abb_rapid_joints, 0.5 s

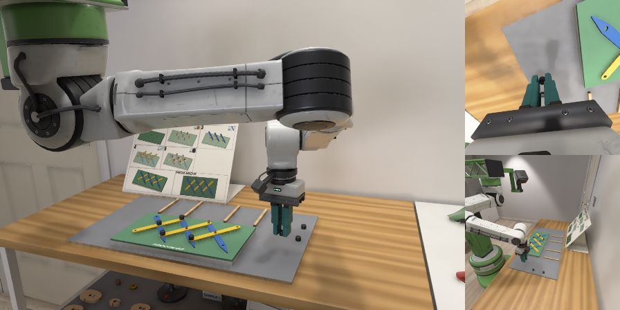R joints 83 96 -112 105 -90 68 -155, 686 -228 70, 0 0 -100, 7 100 0, 13. Torso joints 415. Base. Camera -76 -484 461, 87 43 -25, 44 -90 -4
MoveAbsJ [82.7,95.8,-111.7,105.0,-89.9,67.5,-154.7], vmax, fine, tool0;
g_MoveTo 13.0;
Set_torso [414.6];
Set_base [0.0,0.0,0.0];

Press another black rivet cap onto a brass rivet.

MoveAbsJ [71.6,95.4,-110.4,116.5,-94.2,69.3,-131.2], vmax, fine, tool0;
g_MoveTo 0.0;
Set_base [0.2,-0.1,0.0];
